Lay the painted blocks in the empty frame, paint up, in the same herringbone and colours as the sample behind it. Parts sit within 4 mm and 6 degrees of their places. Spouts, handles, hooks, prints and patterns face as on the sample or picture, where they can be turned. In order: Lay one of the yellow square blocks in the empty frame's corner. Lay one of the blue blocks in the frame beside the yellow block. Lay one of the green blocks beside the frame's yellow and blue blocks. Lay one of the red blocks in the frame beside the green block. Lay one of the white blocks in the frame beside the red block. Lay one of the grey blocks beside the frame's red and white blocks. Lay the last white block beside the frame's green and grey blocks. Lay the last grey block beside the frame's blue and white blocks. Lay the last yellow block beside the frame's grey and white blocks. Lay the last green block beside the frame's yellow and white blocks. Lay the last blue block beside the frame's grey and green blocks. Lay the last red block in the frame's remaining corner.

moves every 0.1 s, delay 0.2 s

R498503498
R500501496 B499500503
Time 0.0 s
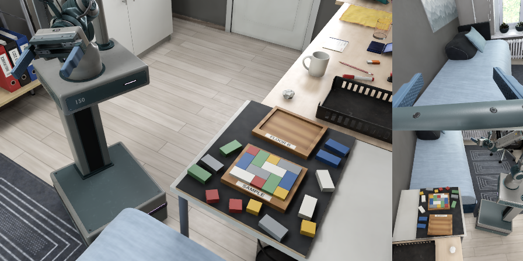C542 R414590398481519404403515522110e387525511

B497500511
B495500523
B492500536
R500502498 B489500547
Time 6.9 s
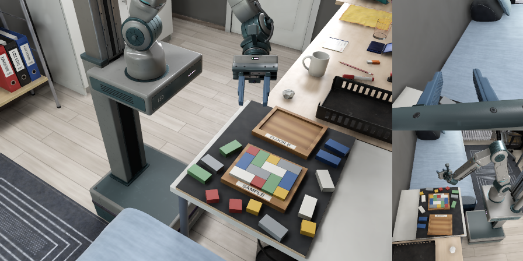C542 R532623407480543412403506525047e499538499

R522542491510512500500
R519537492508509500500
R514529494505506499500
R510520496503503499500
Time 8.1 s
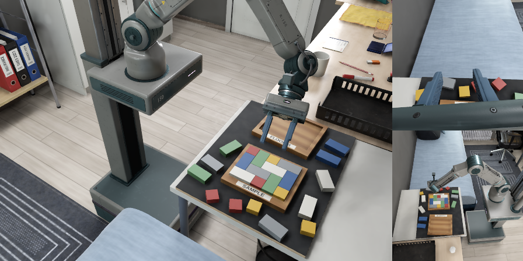C542 R545648400462558428412500547047e517556486

R496532497
R495540497
R495544496
R495547496
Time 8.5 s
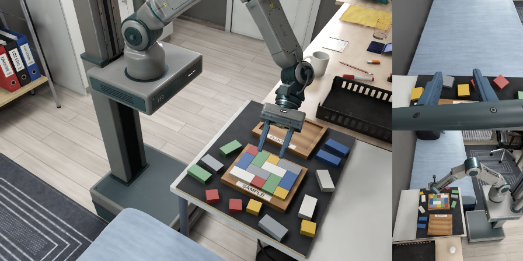C542 R544659399462558428412500547047e522563483

R495547496
R495543497
R496537497501500499500
R497528498
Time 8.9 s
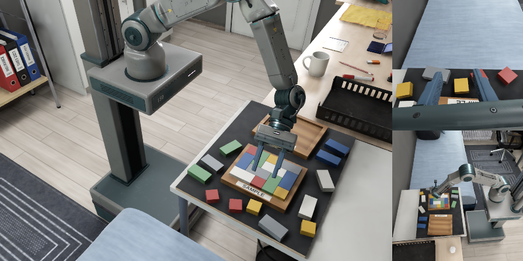C542 R541678398462558428412500547047e529575480

R498520498
R499512499500500500500
hold
hold
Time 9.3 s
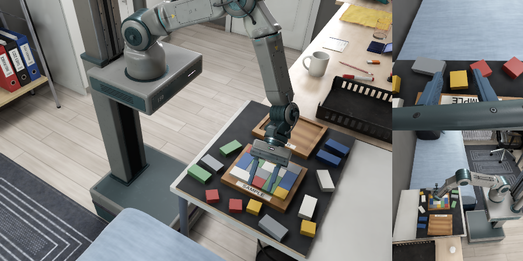C542 R540689397462559429412500547047e532582478

hold
hold
R497506494
R494513487
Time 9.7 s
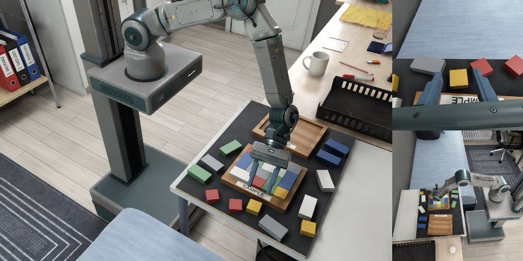C542 R540689397462559429412500547047e532582478

R493519485
R495521488
R497520493
R498516496
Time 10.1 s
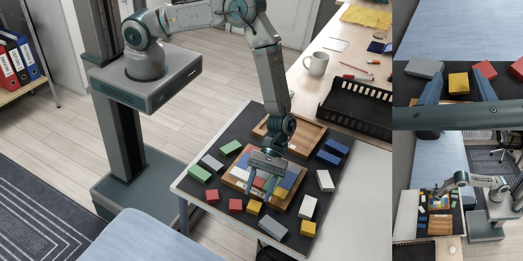C542 R538696392462559429412500547047e533588475

R499509499
hold
hold
R500500500500500500486
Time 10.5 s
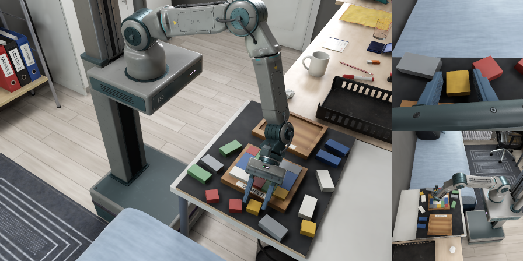C542 R537700391462559429412500547047e534592474

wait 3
R500500500500500500496
hold
hold
R500492500
R500482500500499500500
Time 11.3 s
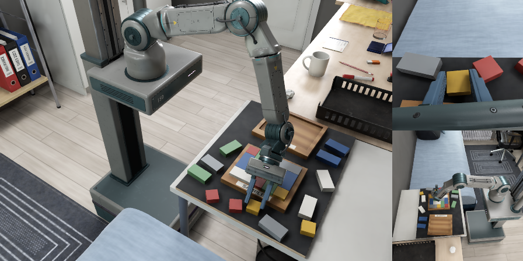C542 R537700391462559429412500547036e534592474

R503471503500496500500
R506467508500492500500
R516469519500488500500
R523476529500484500500
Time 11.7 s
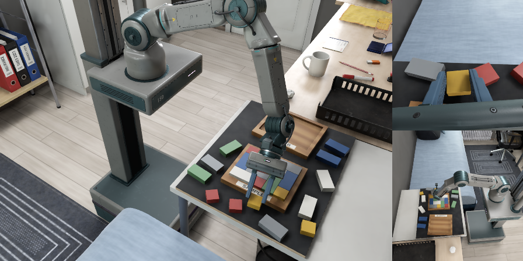C542 R539691393466559427409500542036e532583477

R528486534499482500500e501480531
R527493533499481500500e503487529
R525498530500481500500
R525500529500481500500
